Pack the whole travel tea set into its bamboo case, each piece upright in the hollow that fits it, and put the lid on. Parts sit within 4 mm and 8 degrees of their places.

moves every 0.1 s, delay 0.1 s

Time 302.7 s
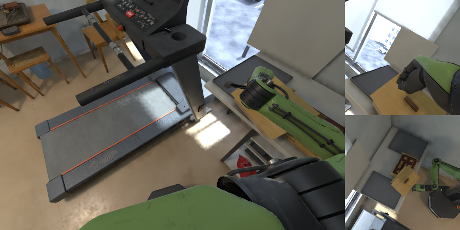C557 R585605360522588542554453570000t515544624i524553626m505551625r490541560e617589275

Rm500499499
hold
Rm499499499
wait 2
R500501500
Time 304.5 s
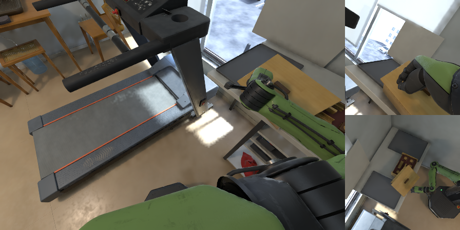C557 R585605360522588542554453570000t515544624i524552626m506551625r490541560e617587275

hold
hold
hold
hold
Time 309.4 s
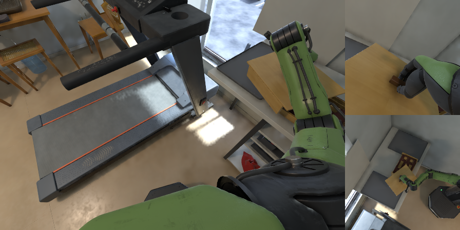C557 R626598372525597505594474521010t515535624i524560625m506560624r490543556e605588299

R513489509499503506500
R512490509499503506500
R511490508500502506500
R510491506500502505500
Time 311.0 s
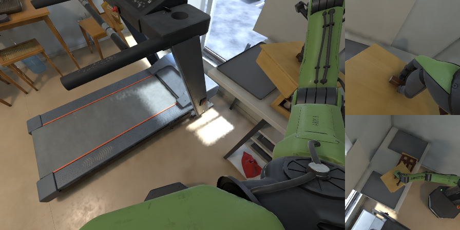C557 R637589380502600500599498515010t515535624i524560625m506561625r490543556e600576312

hold
hold
hold
hold
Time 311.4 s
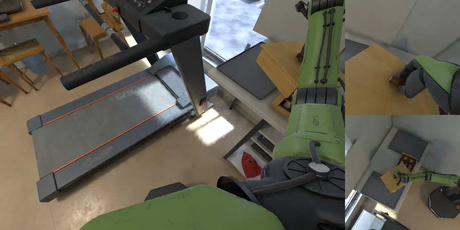C557 R637588380502600500599498515010t515535624i524560625m506561625r490543556e600576312

R499497498
hold
hold
hold
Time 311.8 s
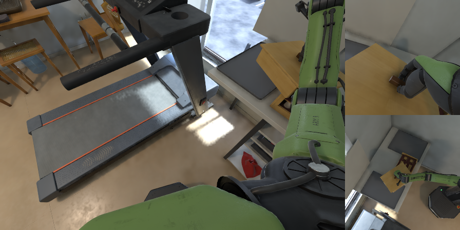C557 R637588380502600500599498515010t515535624i524560625m506561625r490543556e600576312

R497495500499498500500
R494493501499497500500
R489492504500495500500
R485493506500493500500t505528487m499486493
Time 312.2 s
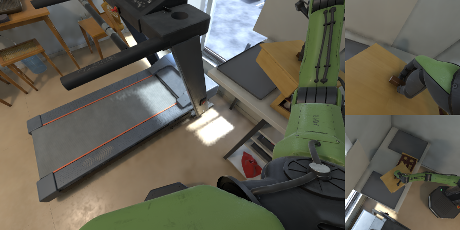C557 R636587381502600499599498517010t515535624i524560625m506561625r490543556e599575312

R481493507500492500500
R480493508499491499500
R479494508500490499500
R479496508500491499500
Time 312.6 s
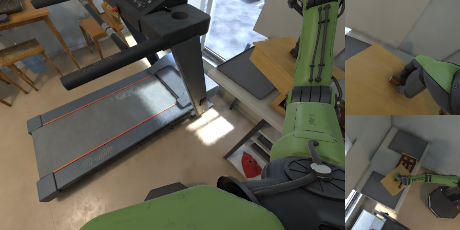C557 R629585384502600499596498528010t516535624i524560625m507560624r490543556e597577314

R480497506499492500500
R483497505499493500500
R487497504500495500500
R491498502500497500500
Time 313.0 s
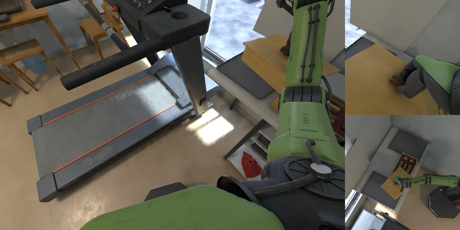C557 R621585387503600499592498540010t516535624i524560625m507560624r490543556e594578316

hold
hold
hold
hold
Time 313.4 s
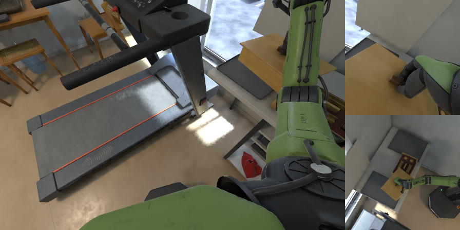C557 R619585387503600499591498542010t516535624i524560625m507560624r490543556e593579316

B500500499
B500500493
B500500481
B500500467
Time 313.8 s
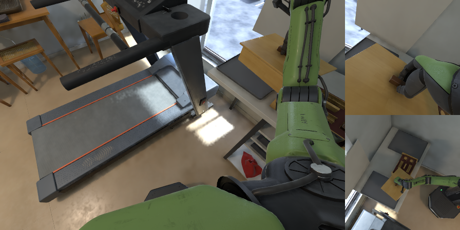C557 R619585387503600499591498542010t516535624i524560625m507560624r490543556e593579316

R501497498 B500500454
R502497498 B500500443
B500500434
B500500428
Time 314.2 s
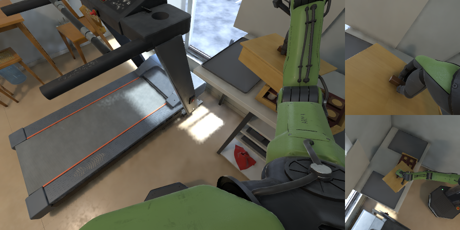C557 R619585387503600499591498542010t516535624i524560625m507560624r490543556e593579316

B500500424
R500497498 B500500422
B501500422
B501500426
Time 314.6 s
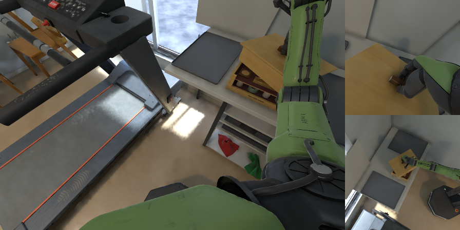C557 R619585387503600499591498542010t516535624i524560625m507560624r490543556e593579316

R499498499500500499500 B500500432
R498498499 B500500440
B500500450
B500500463
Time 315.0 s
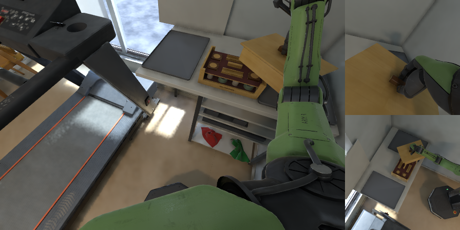C557 R620585387503600499591498542010t516535624i524560625m507560624r490543556e595579314

R498498500 B500500476
R497498500500500500500 B501500490
R497498500
hold
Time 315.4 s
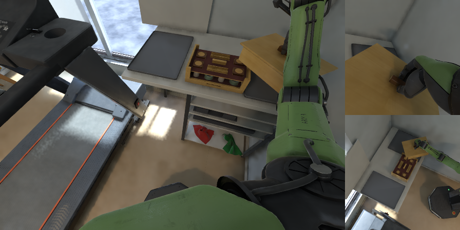C557 R619585387503600499591498542010t516535624i524560625m507560624r490543556e593579316

Rt503528488i497485494
hold
hold
hold
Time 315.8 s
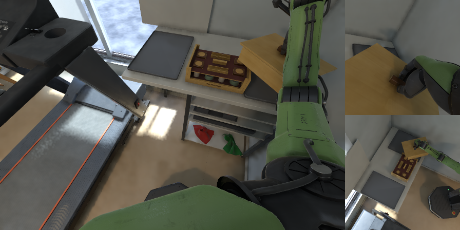C557 R619585387503600499591498542010t516535624i524560625m507560624r490543556e593579316

R492493502501498500500
R485489505502496501500
R476491509502493502500
R470496512500490501500
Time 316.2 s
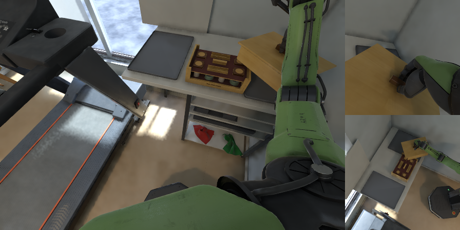C557 R616583389502600501589498545010t516535624i523560625m507560624r490543556e591579317

R469499513499488500500
R471499512499487500500
R473499511499487499500
R473499511499487499500
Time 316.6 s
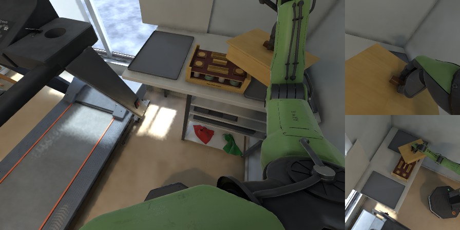C557 R604583394501600500581499559010t516535624i523560625m507560624r490543556e585580320

R474499511499487499500
R474499510499487499500
R475499510499487499500
R475499510500487499500
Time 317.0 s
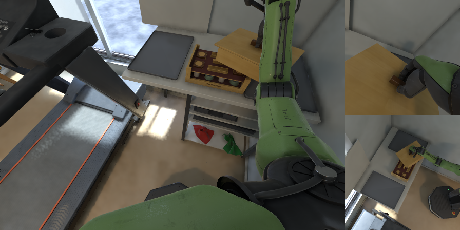C557 R593584398503600499568499573010t516535624i523560625m507560624r490543556e579582323

R474499509500487498500
R473500509499487499500
R473500510499487499500
R472500510500487499500
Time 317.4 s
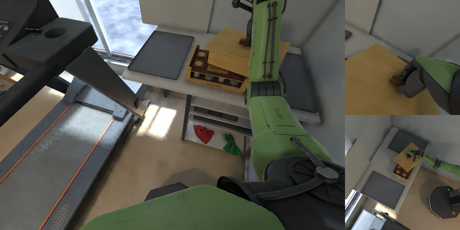C557 R583584402505600498553498585010t516535624i523560625m507560624r490543556e572583325

R470500511500487499500
R470500511500487499500
R471501511500489499500
R474502509500490500500
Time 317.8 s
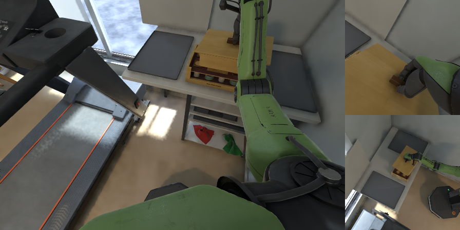C557 R571585407508600499537498593010t516535624i523560625m507560624r490543556e565583327

R483501505500494500500
hold
hold
hold
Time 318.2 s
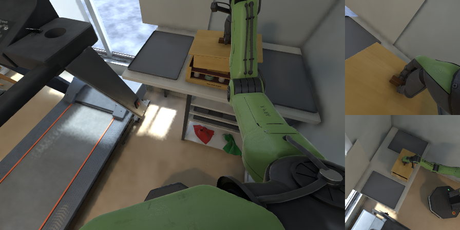C557 R564587410508600499528498596010t516535624i524560625m507560624r490543556e561583328

hold
R500506500
R500513500
R497512500
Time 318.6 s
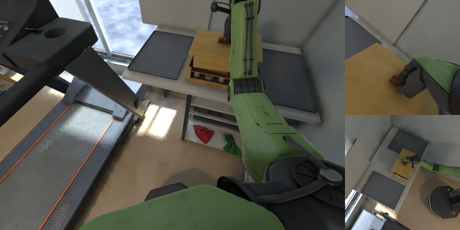C557 R564587410508600499528498596010t516535624i523560625m507560624r490543556e561584328

R494504501501500501500
R493500501
R495501501
R498506500
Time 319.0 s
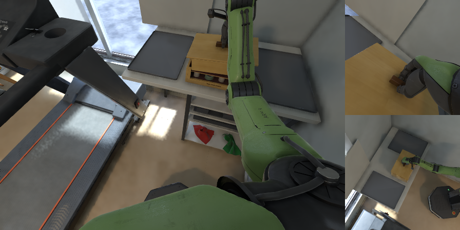C557 R562591410507600500528498596010t515535624i523560625m507560624r490543556e560586327

R499511500
R499512500
R497511500
hold
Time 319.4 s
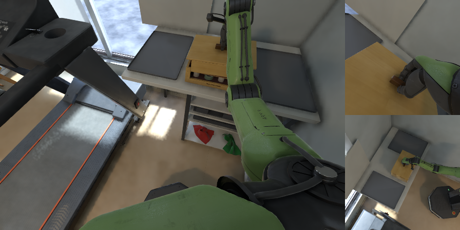C557 R562594411507600500528498596010t514535624i523560625m506560624r490543556e560588327

R497502500
hold
hold
R499505499500499499500
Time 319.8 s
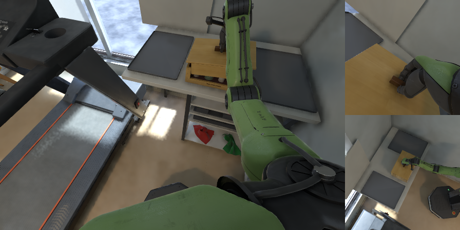C557 R562597411508600500528498596010t515535624i523560625m506560624r490543556e560589326

R500511499
R500514499
R499514499500500500500
R498514499
